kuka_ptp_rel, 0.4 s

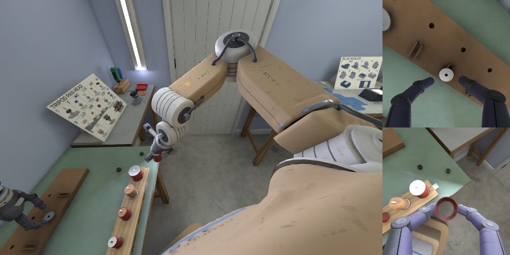R joints 107 18 -113 121 -63 -25 -97, 421 -121 169, 48 15 -87, 28 -96 -1, 34, tips 0 -25 146, 0 25 146. L joints 93 20 -122 54 -64 19 -49, 498 308 69, 0 0 -100, 100 5 0, 44, tips 0 31 146, 0 -30 146. Torso joints 585. Base. Camera 85 -49 610, 58 -44 -69, -60 -80 0

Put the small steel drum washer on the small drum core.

R: GRIP(19.5)
L: PTP_REL {A1 -3.63, A2 -2.04, A3 -1.18, A4 -4.57, A5 2.65, A6 0.48, A7 -0.92}
L: GRIP(37.5)
L: SET_thumb({thumb_x 0.0, thumb_y -1.1, thumb_z 0.0})
L: SET_index({index_x 0.0, index_y 2.5, index_z 0.4})
